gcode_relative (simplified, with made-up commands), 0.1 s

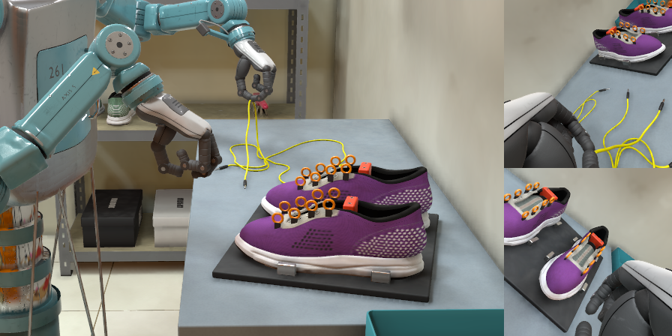R 444 -221 142, 0 0 -100, 100 0 0, 4, tips 18 33 106, 18 61 108, 6 43 74. L 403 347 128, -7 -20 -98, -95 31 0, 0, tips 17 -38 107, 19 -50 108, 7 -45 63. Base. Camera 839 -1374 555, -23 92 -31, 97 25 1

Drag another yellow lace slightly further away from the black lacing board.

T1 G91 G1 X0.0 Y0.0 Z0.0 A0.0 B0.0 C0.0 S4.2
T2 G91 G1 X-1.2 Y9.4 Z-17.2
